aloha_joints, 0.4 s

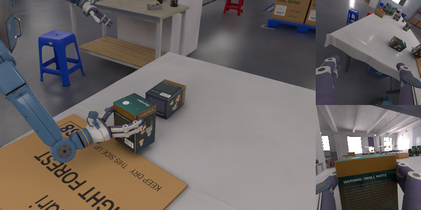R joints 113 64 71 91 -80 -60, 608 -545 150, 91 37 19, 39 -92 -4, 107, tips 0 -64 146, 12 59 147, -12 60 147. L joints 167 62 116 -16 -14 51, 590 288 223, 67 -52 -53, -42 -85 31, 126, tips 0 75 145, 12 -74 147, -12 -74 147. Torso joints 619. Camera 502 -1332 675, 21 83 -52, 97 -22 4
[2.919, 1.081, 2.025, -0.280, -0.237, 0.889, 1.00, 0.000, 0.075, 0.145, 0.012, -0.074, 0.147, -0.012, -0.074, 0.147, 1.967, 1.113, 1.240, 1.584, -1.399, -1.050, 0.84, 0.000, -0.064, 0.146, 0.012, 0.059, 0.147, -0.012, 0.060, 0.147, 0.619]

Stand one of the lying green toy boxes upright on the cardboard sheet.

[2.919, 1.082, 2.025, -0.284, -0.238, 0.892, 1.00, 0.000, 0.075, 0.145, 0.012, -0.074, 0.147, -0.012, -0.074, 0.147, 1.758, 1.093, 0.946, 1.793, -1.447, -0.880, 0.73, 0.000, -0.054, 0.148, 0.012, 0.050, 0.148, -0.012, 0.054, 0.148, 0.619]
